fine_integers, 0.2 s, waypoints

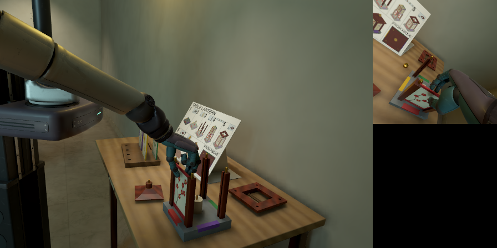R 450 -7 973, 10 2 -100, 88 47 9, 17, tips 14 30 124, 24 62 125, 6 63 125, -10 41 59, -22 41 53. Base. Camera 507 -671 1294, -8 96 -26, 99 10 7
45036,-714,97278,15737,26298,980,1727,1431,3037,12370,2419,6238,12489,581,6290,12479,-1025,4119,5865,-2225,4074,5287,0,0,0

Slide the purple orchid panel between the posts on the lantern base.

44990,-741,97524,15733,26295,978,1890,1540,3026,12466,2420,6447,12502,578,6459,12491,-1031,4016,6351,-2125,3973,5587,-25,4,-1
